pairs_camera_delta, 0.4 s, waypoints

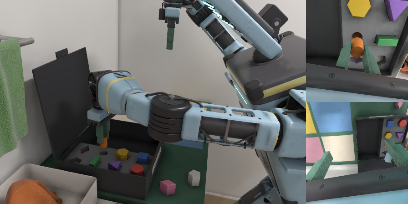R 60 -214 964, -6 91 40, -6 40 -92, 110. L -175 126 940, -6 92 39, -39 34 -86, 25. Base. Camera 629, 6 -91 -40

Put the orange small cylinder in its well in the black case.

R: position x=+0 y=+0 z=+0 | L: position x=-2 y=+1 z=+2 rotation rx=+0.0 ry=-0.1 rz=-0.2 grip=-12 | base forward=+0 left=+0 turn_left=+0.0
